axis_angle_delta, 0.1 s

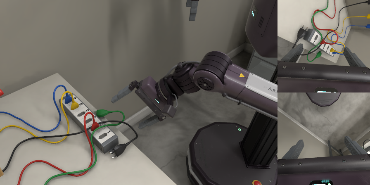R 375 -30 320, 0 0 -100, 0 100 0, 110. L 574 366 177, 75 1 -66, 65 -15 74, 110. Camera 519 859 703, 4 -74 -67, -100 -5 0

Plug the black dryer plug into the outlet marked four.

right position: 0.0 0.0 -0.1; rotation: 0.86 -0.51 0.01 0.1
left position: 1.6 -0.8 -0.8; rotation: 0.91 -0.25 -0.33 11.1
